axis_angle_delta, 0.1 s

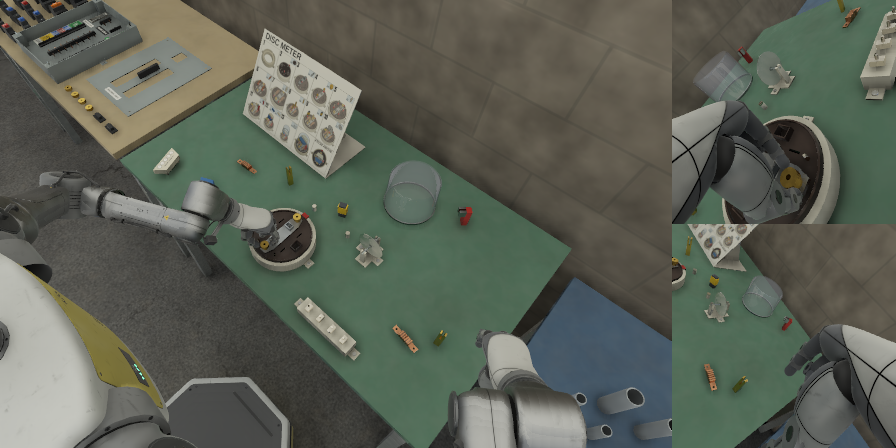R 525 -438 312, 0 0 -100, 87 50 0, 54, tips 11 2 134, 16 99 135, 7 47 80, -11 43 71. L 505 149 70, 0 0 -100, -79 61 0, 13, tips 15 -30 134, 16 -73 136, 7 -46 77, -11 -43 68. Base. Camera 229 -372 1044, 39 36 -84, 68 -73 1

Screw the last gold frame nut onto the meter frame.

right position: 0.0 0.0 0.0; gripper: 5.5; thumb: 0.0 0.0 0.0; index: 0.0 0.0 0.0; middle: 0.0 0.0 0.0; ring: 0.0 0.0 -0.1
left position: 0.0 0.0 -0.2; rotation: 0.01 0.01 -1.00 4.8; gripper: 1.0; thumb: 0.1 -0.4 -0.1; index: 0.1 0.5 -0.1; middle: -0.1 -0.1 0.3; ring: 0.0 0.0 0.3
base: 0.0 0.0 0.0
